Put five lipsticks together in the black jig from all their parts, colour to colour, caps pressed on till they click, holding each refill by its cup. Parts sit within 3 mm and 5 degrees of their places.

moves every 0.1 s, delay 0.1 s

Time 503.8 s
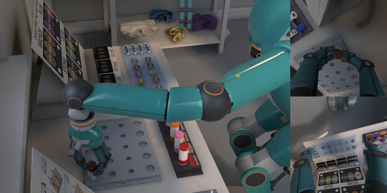C536 R531632546499600500500500400126t500425646i512574647m488574647e532590619 L465686430505600498406505533019t500518646i512483647m488483647e537629428

L500497500t500496498i500504499m500501499
L501493501t500493498i500506499m500503499
L507489509t500496499i500503500m500502499
L515487519t500496499i500503499m500503499
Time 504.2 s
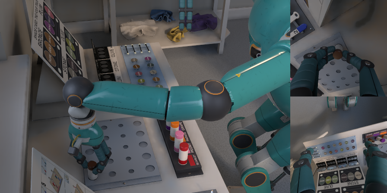C536 R531632546499600500500500400126t500425646i512574647m488574647e532590619 L466684431505600498406506533016t500517645i512484647m488483647e537629428

L524486529t500495499i500504499
L531485536t500494498i500505498m500504498
L533485540m500505498
L534486541t500493497i500506498
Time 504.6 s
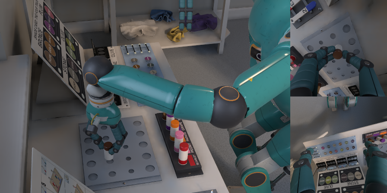C536 R531632546499600500500500400126t500425646i512574647m488574647e532590619 L477678444505600498406505533016t500517646i512484647m488484646e543627420

L534487541e508493492
L534488540
L534489541
L534489542
